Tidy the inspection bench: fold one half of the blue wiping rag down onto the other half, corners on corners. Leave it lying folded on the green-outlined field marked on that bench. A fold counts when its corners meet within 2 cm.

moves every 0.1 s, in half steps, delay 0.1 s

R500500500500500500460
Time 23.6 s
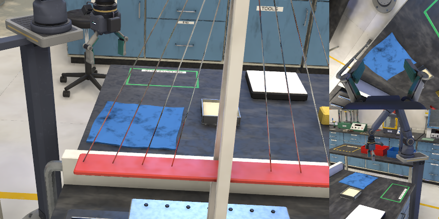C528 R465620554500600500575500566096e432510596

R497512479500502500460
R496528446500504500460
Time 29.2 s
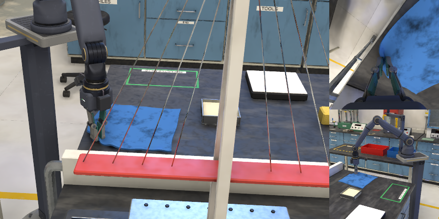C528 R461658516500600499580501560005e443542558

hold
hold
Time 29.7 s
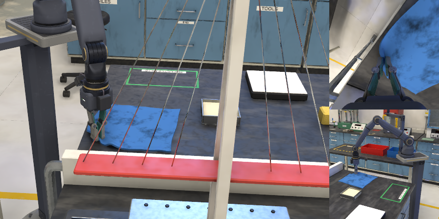C528 R461658516499600499580501560004e443542558

R498504501500500500500
hold
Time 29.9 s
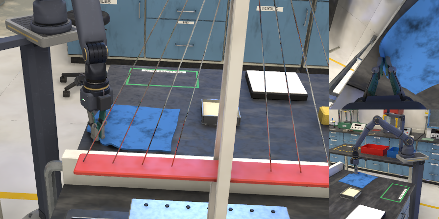C528 R461658516499600499580501560004e443542558

hold
hold
R499478498503486500500
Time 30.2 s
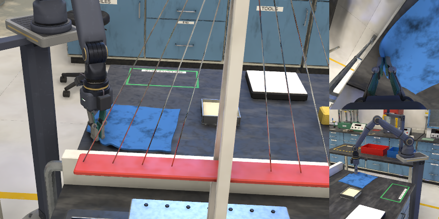C528 R461658516500600499580501560004e443542558

R500454497503472500500
R511444504502466499500
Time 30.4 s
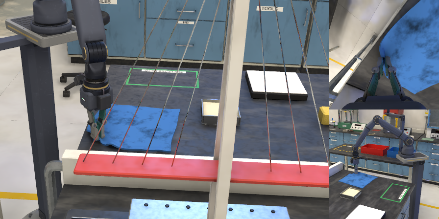C528 R461655516500600500576500565004e441540559

R523450515500464500500
R535456525500464500500
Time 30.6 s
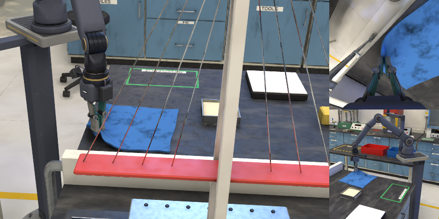C528 R464648517500600500564500577004e440536562

R544460536500464500500
R543466542500464500500
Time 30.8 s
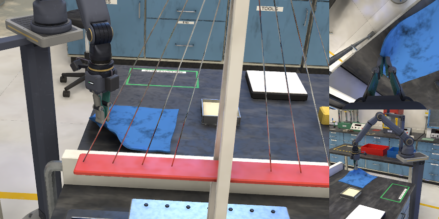C528 R467644520500600500555500583004e441533565

R537470540500464500500
R534472542502462499500
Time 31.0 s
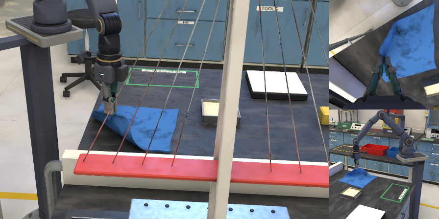C528 R472641524500600500543500590004e442530568

R531474542503462500500
R528476542501464502500
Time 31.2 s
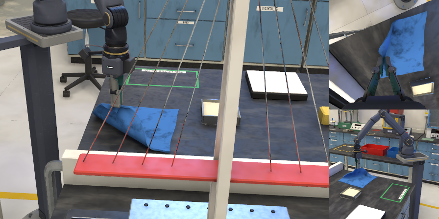C528 R475637529500600500530500595004e442528571

R526478543500464500500
R523480546502464499500
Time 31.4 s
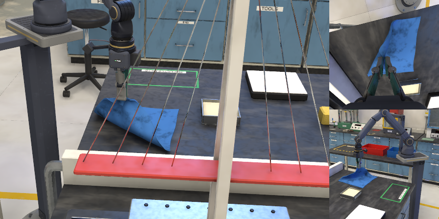C528 R478635534500600500516500599004e442525573

R520480546502464499500
R519486547500464500500
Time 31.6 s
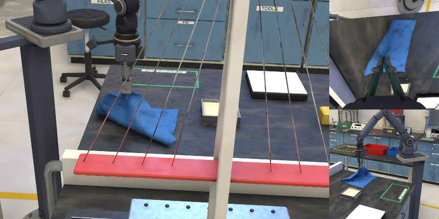C528 R481633539500600500502500600004e441523576

R516490547500464500500
R513492546500464500500
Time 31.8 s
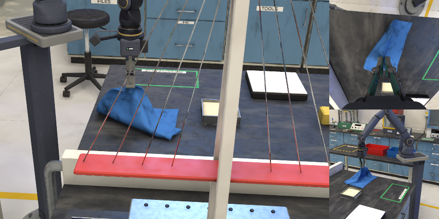C528 R483631545500600500485500599004e441522578

R513492546500464500500
R512496548501462502500
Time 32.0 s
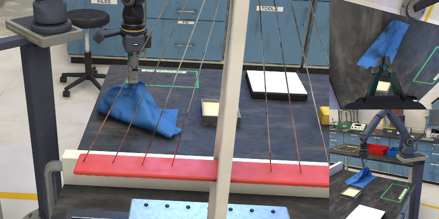C528 R484630549500600500475500597004e441520580

R509498545503466500500
R505498527502480499500
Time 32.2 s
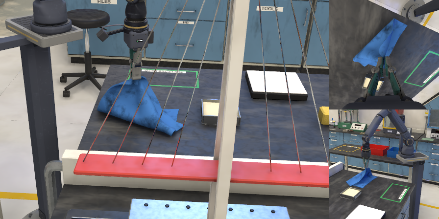C528 R486630556500600500459499591004e441519582

hold
R501500502500498500500
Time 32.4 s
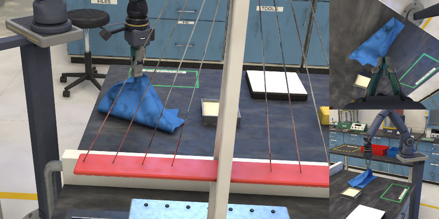C528 R486630557500600500456500590004e440519582

hold
hold
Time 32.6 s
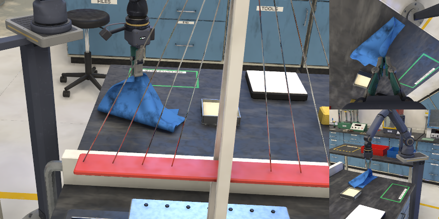C528 R486630557500600500456500590004e441519582

hold
hold
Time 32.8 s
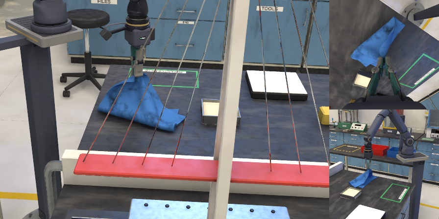C528 R486630557500600500456500590004e441519582

hold
hold
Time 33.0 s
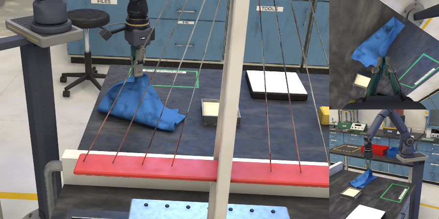C528 R486630557500600500456500590004e441519582

R501500517500492500500
R505500530500488500500
R504500523500492500500
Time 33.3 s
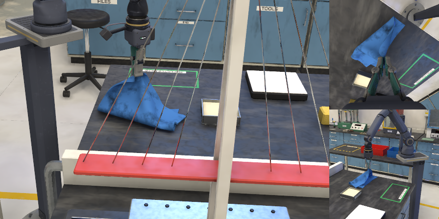C528 R486630559500600500453500588004e441518584

R501500507500496500500
hold
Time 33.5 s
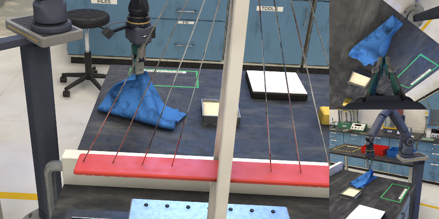C528 R487630561500600500451500587004e441518584

R500500500
hold
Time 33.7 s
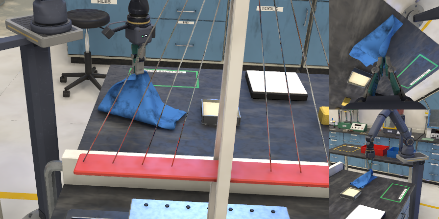C528 R487630561500600500450500587004e441518584

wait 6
R478510495500492500500
R457522487500484500500
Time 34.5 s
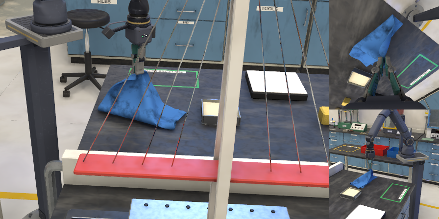C528 R485631561500600500448500586004e440518584

R457530468499484498500
R465536453500486500500
